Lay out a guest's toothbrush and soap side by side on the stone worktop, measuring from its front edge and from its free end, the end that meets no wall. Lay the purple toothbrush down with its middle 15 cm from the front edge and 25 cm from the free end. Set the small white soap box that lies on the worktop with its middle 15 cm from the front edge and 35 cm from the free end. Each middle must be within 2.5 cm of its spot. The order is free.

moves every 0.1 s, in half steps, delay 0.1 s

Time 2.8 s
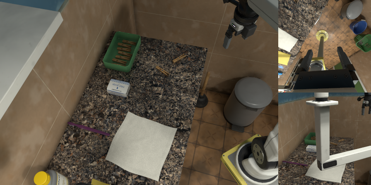C559 R568656390500600500588500547068

hold
R488504501500498500500
R470510500500494500500
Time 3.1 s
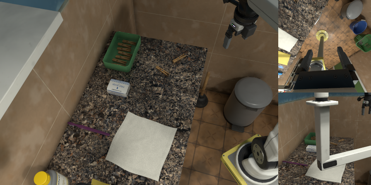C559 R568656390500600500588500548068

R442522499500488500500
R416532499500482500500
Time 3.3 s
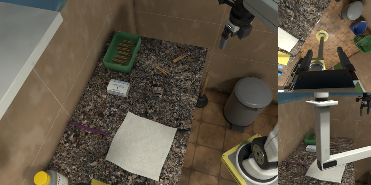C559 R564657390500600500587500550068

R398538500500480500500
R392540501500480500500
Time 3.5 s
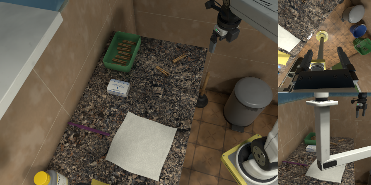C559 R554661390500600500583500556068

R392540499500478502500
R392540499500478502500
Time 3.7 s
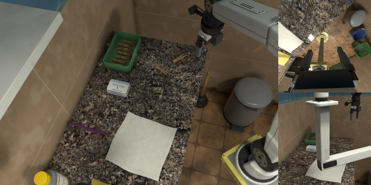C559 R543665390501600500578500562068

R392540501500478500500
R392540501500478500500
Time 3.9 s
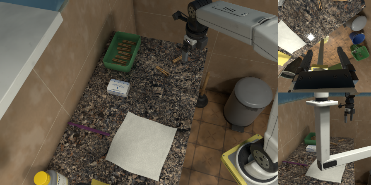C559 R531670390500600500573500568068

R394542498500478502500
R394544498500478502500
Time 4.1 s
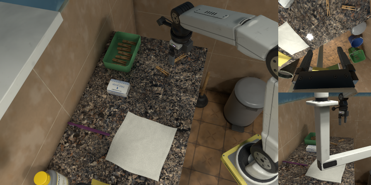C559 R520674390501600500567500574068

R394546500500478502500
R396546500500478500500
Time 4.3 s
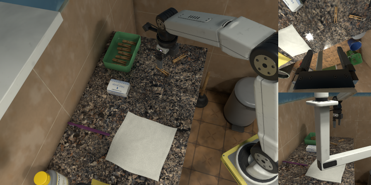C559 R508679390500600500561500579068

R396550500500478500500
R398552500500478500500
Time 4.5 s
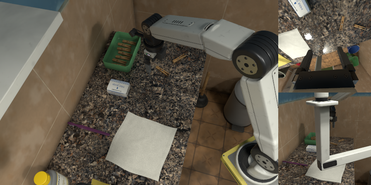C559 R498684390501600500555500584068

R400556500500478502500
R402560500500478502500
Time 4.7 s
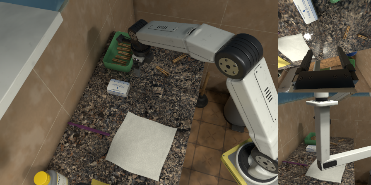C559 R487689390501600500548500588068

R406566499500478502500
R412572499500478500500
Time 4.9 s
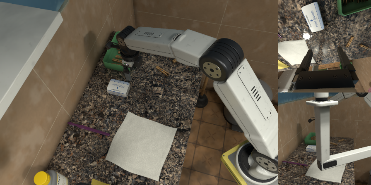C559 R476696390500600500540500592068

R428574500500482500500
R446572500500486502500
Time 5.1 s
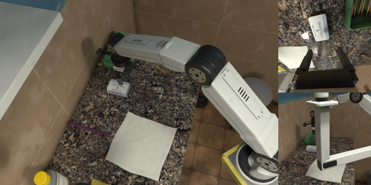C559 R467704390501600500533500594068

R464560499500492502500
R482542499
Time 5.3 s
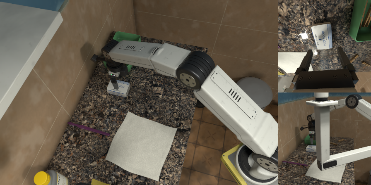C559 R462711390500600500529500596068

R492526501
R498516500
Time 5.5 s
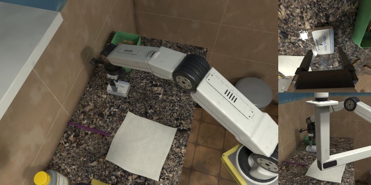C559 R461715390500600500528500596068

R498510500
hold
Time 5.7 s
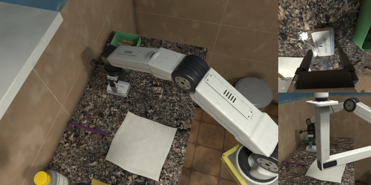C559 R461716390500600500528500596068

R500502500
hold
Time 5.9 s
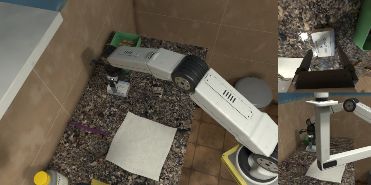C559 R461717390500600500529500596068

hold
R498512502
R496524502500502500500
R496534502
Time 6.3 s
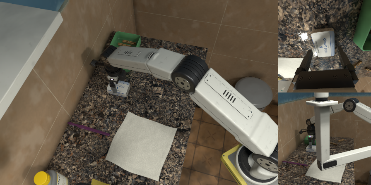C559 R460717390500600500529500596068

R498536500
R500532500
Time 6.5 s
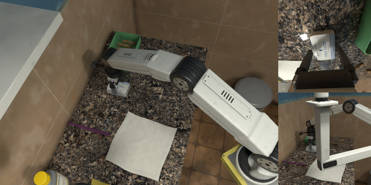C559 R460721390500600500529500596068

R500520500
R500510500
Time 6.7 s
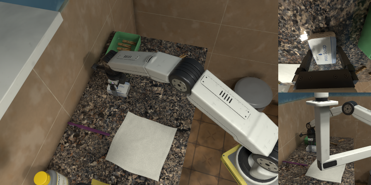C559 R460724390500600500529500596068

hold
hold
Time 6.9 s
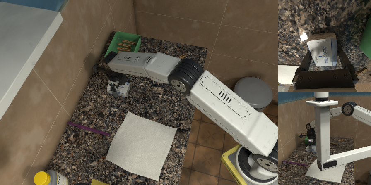C559 R460726390500600500529500596068

R500500500500500500460
R500500500500500500460
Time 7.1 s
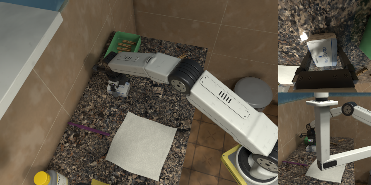C559 R460726390500600500529500596068

R500500500500500500460
R500500500500500500490
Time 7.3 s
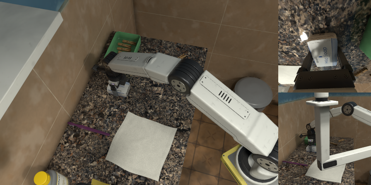C559 R460726390500600500529500596061

R500486500500500500490
R500464500500500500490
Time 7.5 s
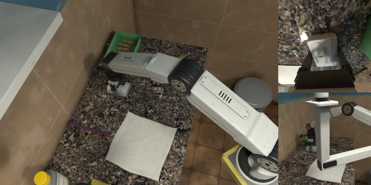C559 R460726390500600500529500596061

R506448498
R516446495
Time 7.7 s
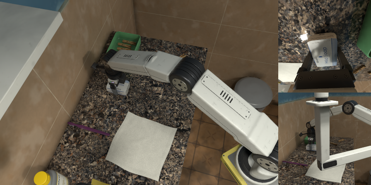C559 R460721390500600500529500596061

R518460495
R510480495
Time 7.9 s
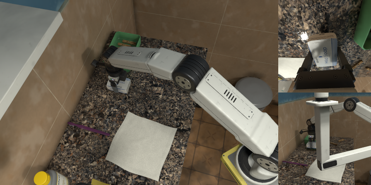C559 R462716389500600500529500596061

hold
R500498500
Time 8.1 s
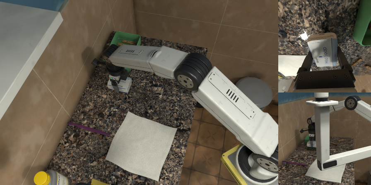C559 R463715389500600500529500596061

hold
R502500500
R516500495
R533500487
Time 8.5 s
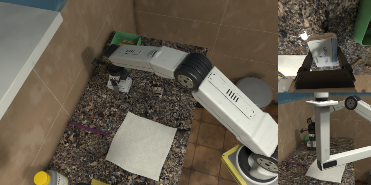C559 R463715389500600500529500596061

R560500477
R584498467
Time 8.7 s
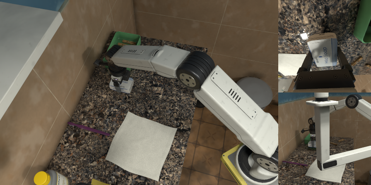C559 R466715388500600500529500596061

R597498462
R599500462
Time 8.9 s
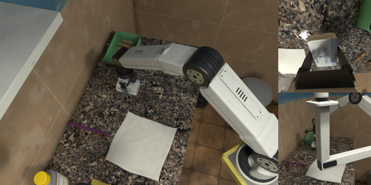C559 R475715384500600500529500596061

R601502462
R597508462
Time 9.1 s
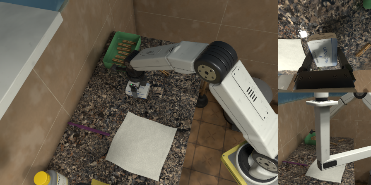C559 R485715380500600500529500596061

R584524467
R564538475
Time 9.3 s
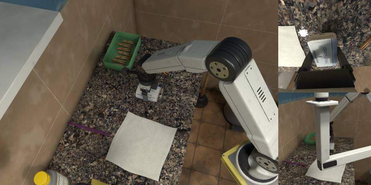C559 R495715376500600500529500596061

R537542485
R514538495
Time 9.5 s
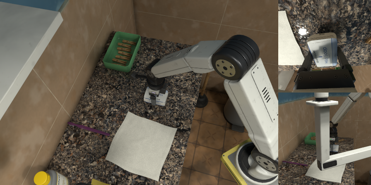C559 R502719373500600500529500596061

R502528498
R500518500500498500510
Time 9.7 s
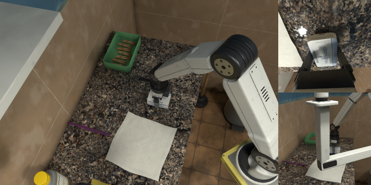C559 R504723373500600500529500596061

hold
hold
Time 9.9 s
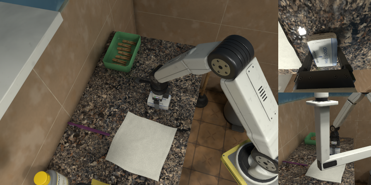C559 R504726373500600500529500596062

R500500500
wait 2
R500482500
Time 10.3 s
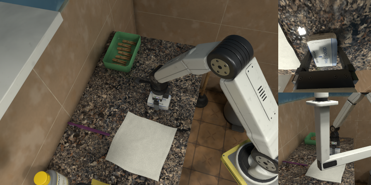C559 R504726373500600500529500596068

R498462498
R492444497
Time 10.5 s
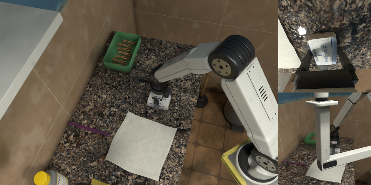C559 R504723373500600500529500596068

R479440492
R448450480
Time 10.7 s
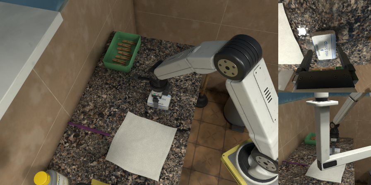C559 R503717372500600500529500596068

R417468466500500500470
R400486460
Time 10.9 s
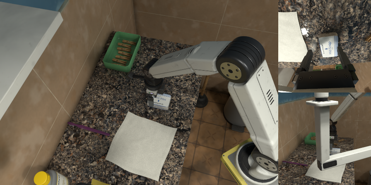C559 R497712370500600500529500596066

R396496458
R396500458
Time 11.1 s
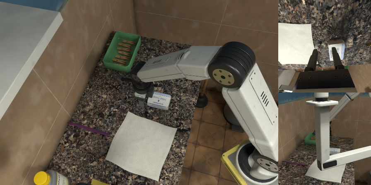C559 R486711365500600500529500596038

R396500458
R396500458
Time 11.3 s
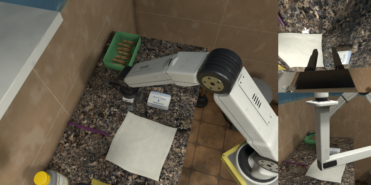C559 R475711361500600500529500596038

R396500456
R396500456
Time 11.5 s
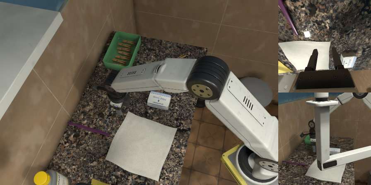C559 R464711357500600500529500596038

R396502458
R397506460
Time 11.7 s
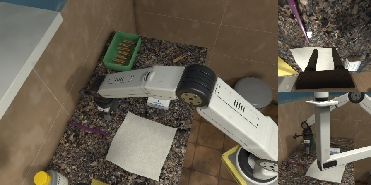C559 R453711352500600500529500596038

R400514460
R417528466
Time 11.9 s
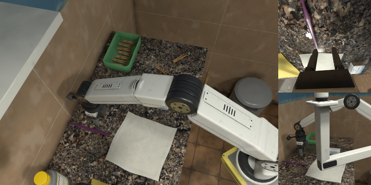C559 R442712348500600500529500596038

R440540475
R465538487
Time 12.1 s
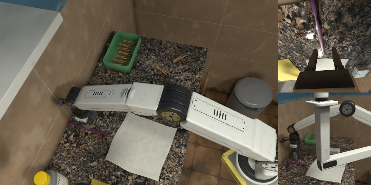C559 R434715344500600500529500596038

R483530493
R494518500
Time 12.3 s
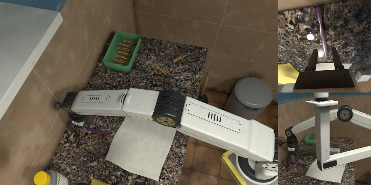C559 R431719343500600500529500596038

R498512500
hold
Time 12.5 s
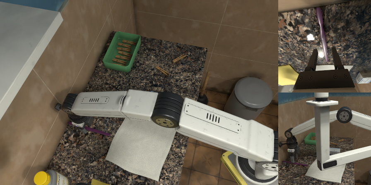C559 R431721343500600500529500596038

R500504500
hold
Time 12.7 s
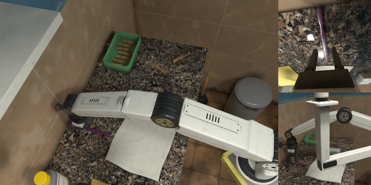C559 R431722343500600500529500596038

hold
hold
R500516500
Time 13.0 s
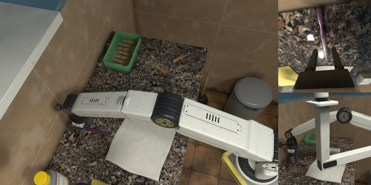C559 R431722343500600500529500596038

R500530500
R500532500
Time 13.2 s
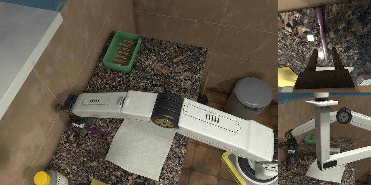C559 R431724343500600500529500596038

R500524500
R500514500
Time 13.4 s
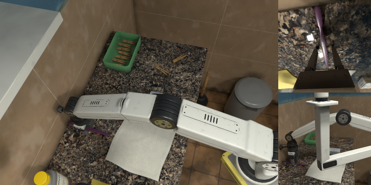C559 R431727343500600500529500596038

hold
hold
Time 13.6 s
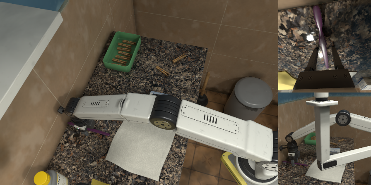C559 R431728343500600500529500596038

R500500500500500500462
hold
